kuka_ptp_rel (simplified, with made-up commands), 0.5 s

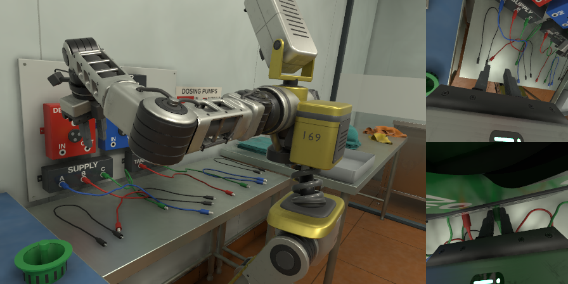R joints 65 8 -75 79 37 -86 71, 548 7 85, 47 -4 -88, -8 -100 0, 15. L joints 106 97 -85 109 -72 91 -161, 355 417 279, 26 -29 -92, 1 -95 31, 31. Torso joints 378. Base. Camera -264 831 460, 54 -81 -24, -82 -57 8

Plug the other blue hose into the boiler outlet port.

R: PTP_REL {A1 0.42, A2 0.65, A3 0.53, A4 2.83, A5 0.48, A6 -2.15, A7 0.64}
R: GRIP(30.5)
SET_base({forward -0.3, left 0.0, turn_left 0.00})
